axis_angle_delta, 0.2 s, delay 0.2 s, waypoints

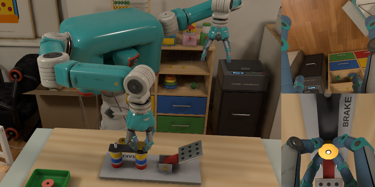R 609 -206 106, 0 0 -100, -13 99 0, 23, tips 0 -18 122, 19 0 122, 0 18 123, -17 0 123. L 353 322 183, 0 0 -100, 0 -100 0, 126, tips 0 73 123, 73 0 123, 0 -73 123, -73 0 123. Camera 1215 -562 684, -75 44 -50, 52 86 -2

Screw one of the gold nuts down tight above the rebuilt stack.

right position: -0.1 0.0 0.0; rotation: 0.00 0.00 -1.00 51.1; gripper: 0.8; thumb: 0.0 1.3 -0.7; index: -2.1 0.0 -1.1; middle: 0.0 -2.2 -1.2; ring: 2.3 0.0 -1.2
left position: 0.0 0.0 -0.1; rotation: -0.02 0.17 -0.99 0.2
